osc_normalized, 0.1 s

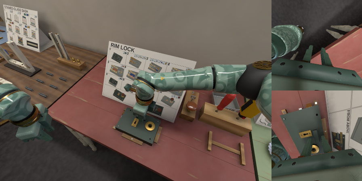R 465 -33 57, 0 0 -100, 91 -43 0, 32. L 363 333 95, 1 0 -100, 97 24 1, 28. Base. Head 0 48. Camera 164 0 565, 67 0 -74, 0 -100 0

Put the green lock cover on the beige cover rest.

[0.002, 0.001, -0.032, 0.000, 0.000, 0.000, 0.42, 0.000, 0.000, 0.000, 0.000, 0.000, 0.000, 0.49, 0.000, 0.000, 0.000, 0.000, 0.000]
